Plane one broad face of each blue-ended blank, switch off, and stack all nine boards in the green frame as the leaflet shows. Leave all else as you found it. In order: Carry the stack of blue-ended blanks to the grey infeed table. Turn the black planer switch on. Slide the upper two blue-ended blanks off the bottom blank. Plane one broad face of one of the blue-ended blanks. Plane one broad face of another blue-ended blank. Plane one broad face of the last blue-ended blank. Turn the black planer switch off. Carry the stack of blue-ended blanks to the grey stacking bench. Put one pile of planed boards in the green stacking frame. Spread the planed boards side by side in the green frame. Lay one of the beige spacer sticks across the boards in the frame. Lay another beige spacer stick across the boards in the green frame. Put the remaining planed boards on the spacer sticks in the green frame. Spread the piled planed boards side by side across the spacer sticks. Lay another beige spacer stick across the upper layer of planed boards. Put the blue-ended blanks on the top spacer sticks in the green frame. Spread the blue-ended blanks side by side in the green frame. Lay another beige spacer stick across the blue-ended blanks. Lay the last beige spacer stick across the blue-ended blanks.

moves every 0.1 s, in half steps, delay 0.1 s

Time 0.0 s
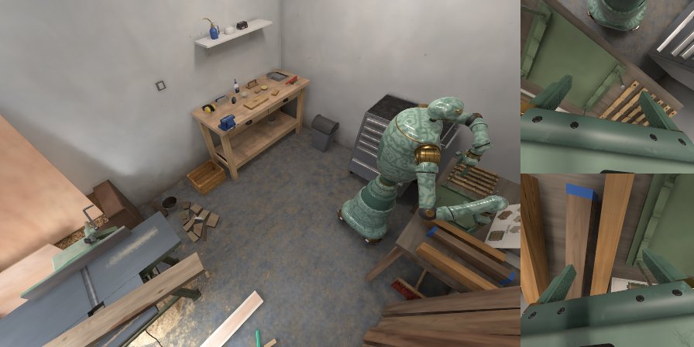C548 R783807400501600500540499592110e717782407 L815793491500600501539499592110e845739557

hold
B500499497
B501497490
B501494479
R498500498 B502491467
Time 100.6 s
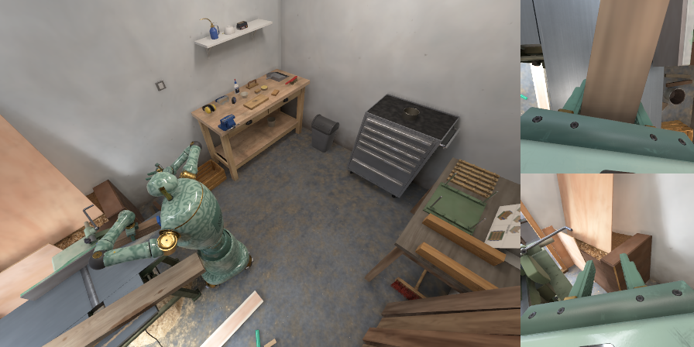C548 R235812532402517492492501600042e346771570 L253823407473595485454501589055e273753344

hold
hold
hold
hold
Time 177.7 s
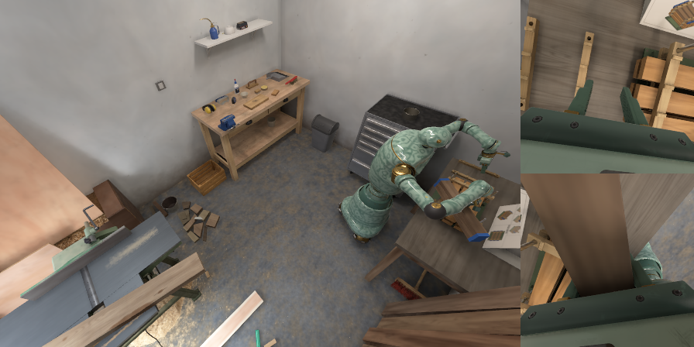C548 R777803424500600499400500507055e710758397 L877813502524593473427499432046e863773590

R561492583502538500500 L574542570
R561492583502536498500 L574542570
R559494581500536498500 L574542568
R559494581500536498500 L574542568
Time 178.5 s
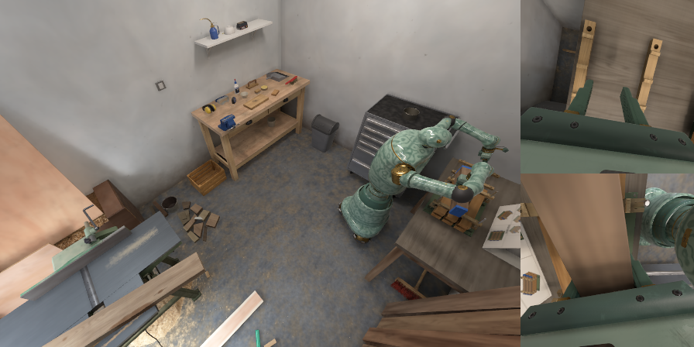C548 R802805457500600499421501561055e744745413 L909832530524593473427499432046e853777605

R532490545500518498500 L539522535
R516490523500508498500 L517508517
L503500506
R500490500502500500500
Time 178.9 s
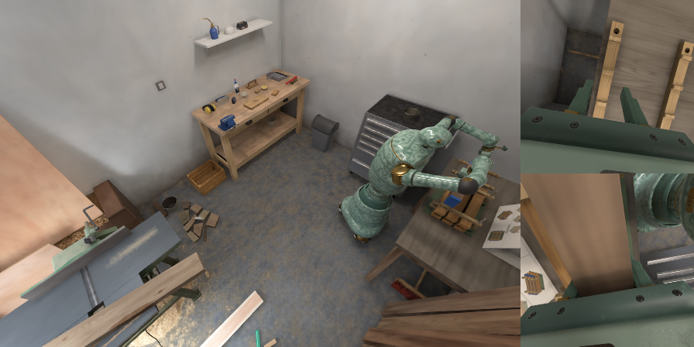C548 R809805467500600499431501573055e753742422 L918837539524593473427499432046e853777605

R498492500 L498498500
hold
hold
hold
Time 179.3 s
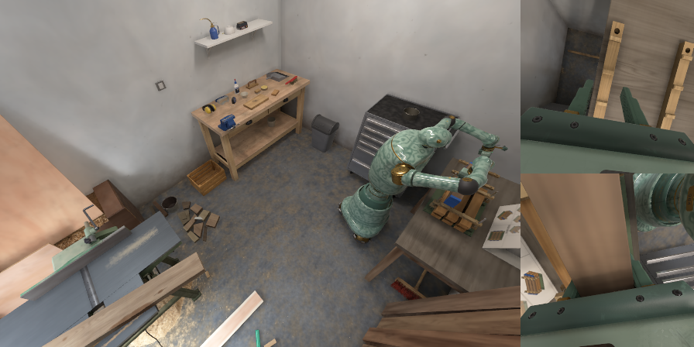C548 R810805467500600500431500573055e753742422 L918837539525593473427500432046e853777606

hold
R496490500 L496496500
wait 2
R498492502
hold
R498502502
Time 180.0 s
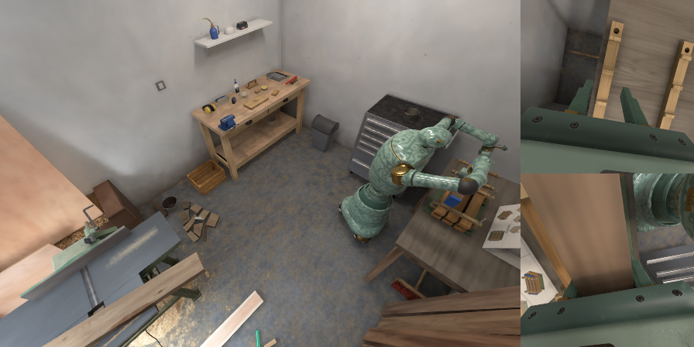C548 R809805467500600500431500573055e753742422 L917837539525593473427500432046e853777606

R498520502
R498542502
R498558500
R498558500
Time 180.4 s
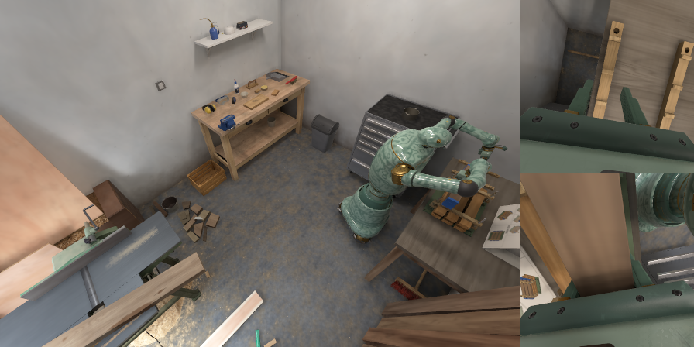C548 R810812467501600500432500573055e754745421 L917837539525593473427500432046e853777606

R496544500
R496524502
R498510502
R498500502
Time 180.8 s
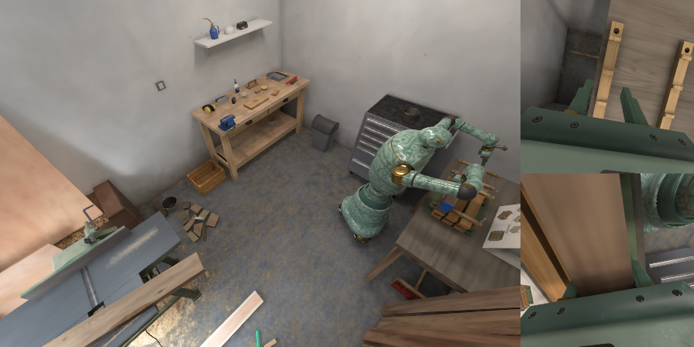C548 R809822467500600500432500573055e756752419 L917837539525593473427500432046e853777606

R498496500
hold
hold
R498498502500500500510
R498498502500500500504
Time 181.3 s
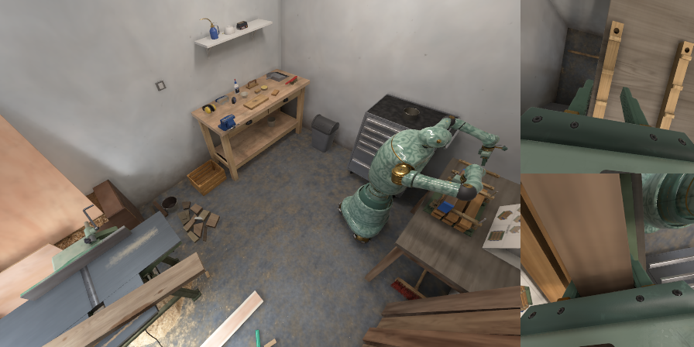C548 R809822467500600500431501573055e756753419 L917837539525593473427500432046e853777606

hold
L500500500
R498494498
R498482498
